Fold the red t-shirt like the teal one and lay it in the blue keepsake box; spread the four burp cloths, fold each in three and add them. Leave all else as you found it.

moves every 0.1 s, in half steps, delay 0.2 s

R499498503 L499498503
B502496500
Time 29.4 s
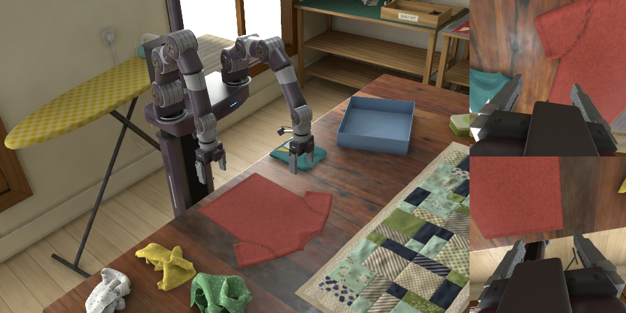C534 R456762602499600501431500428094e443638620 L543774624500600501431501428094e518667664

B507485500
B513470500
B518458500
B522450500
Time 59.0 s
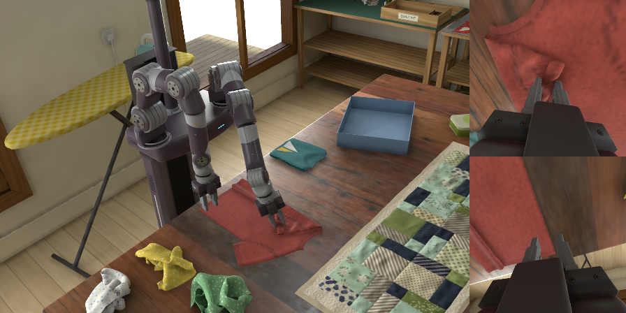C534 R451786582501600501418501443032e444659587 L515800572529596501407529477024e486696618

R502492451 L479496498
hold
hold
hold
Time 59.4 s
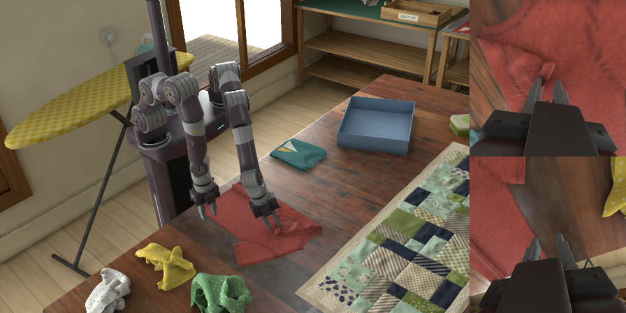C534 R451785571501600501415501448032e445658578 L511800570529596501407529477024e484695617

hold
R500500500 L501498502
hold
hold
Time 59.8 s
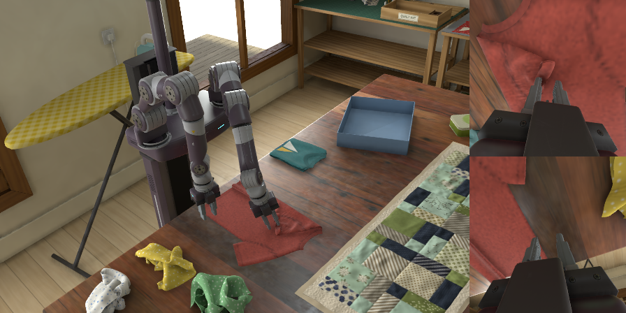C534 R451785571500600500415500448032e445658578 L511800571529596501407529477024e484695617

Re509500491
Re513498485
R498498501e519498478 L499498503500500500503
R502496479500506500500e511498471 L494492505497496503500
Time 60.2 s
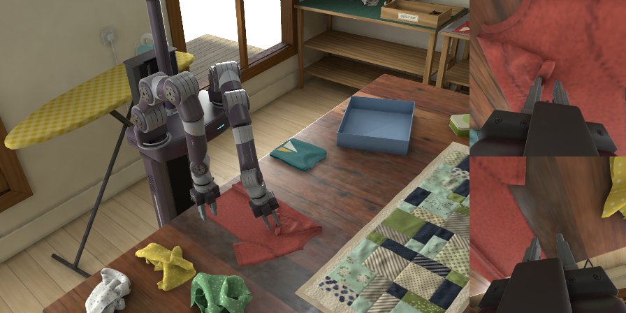C534 R451785571500600500415500448032e445658578 L511800571529596501407529477024e484695617

R507494451500512500500 L487484510495492509500
R514494433500516500500e493504464 L483472512494488511500
R517496431500516500500e482512484 L481466515496488511505
R530486430501518497500e482508488 L480450518496488511500
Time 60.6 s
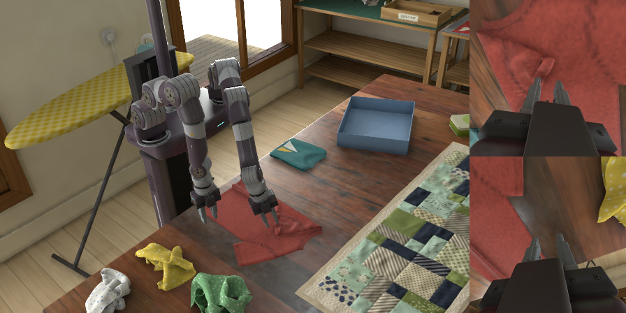C534 R452786563499600500412499453032e446658571 L509797572525597499407523472027e484691618

R532486435499516498500 L478444519494488511500
R519498459498510501500 L485462515497492508500
R508498483 L494482507500496504500
hold
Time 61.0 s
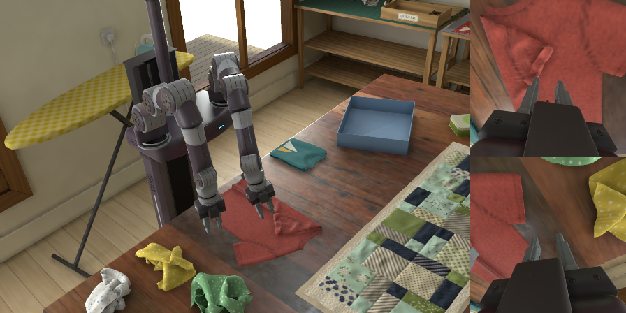C534 R458784550500600500407500463032e443660569 L505788575518598497408516464032e484681622

hold
hold
hold
hold
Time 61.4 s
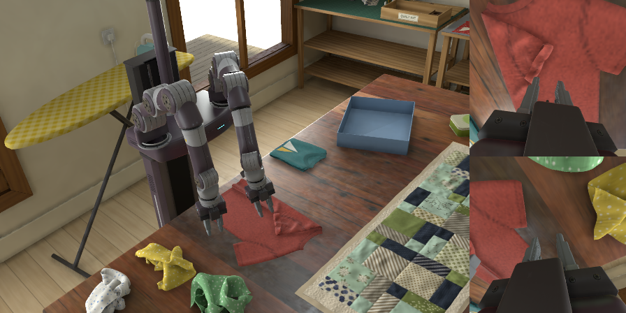C534 R458784549500600500407500463032e443660569 L505788575517598498408516463032e484680622

L502498504
hold
L502498504
hold
hold
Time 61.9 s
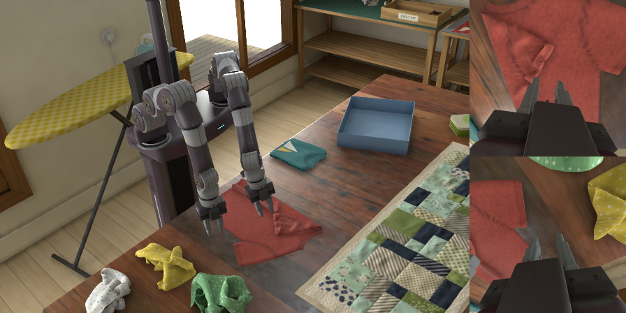C534 R458784549500600500407500463032e443660569 L505788575517598498408516464032e484680622

R500500496500502500500 L536508506497512503489
R500502489 L570516510494524507478
R502504486500502500500 L577522510493528508500
R502504486500502500500 L564522506492528506500
R501504487500504500500 L547526503495518504500
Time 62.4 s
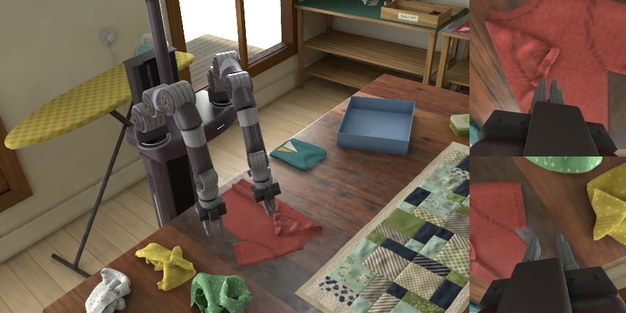C534 R458785548500600500407500464032e443662567 L514790576513599494404511474010e493682623

R501502488500504500500 L535528500
R504502489500504500500 L524528500
R504504489498504501500 L516528502
R501504493498504501500 L506522499499500498500
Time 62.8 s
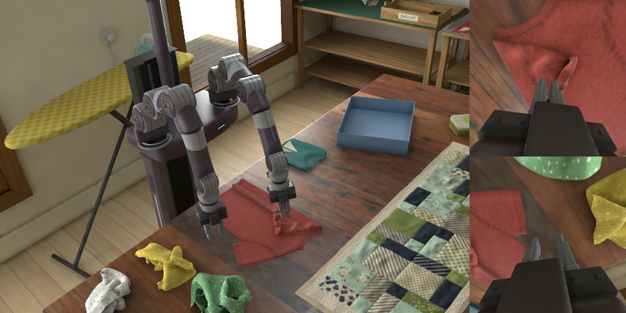C534 R458786545500600501406500467032e443663566 L523796576509599490402508484010e499688624

R502502495500504500500 L497516499
R502500495 L489510500
R503500497499502498500 L485506500
R504502498 L481502497
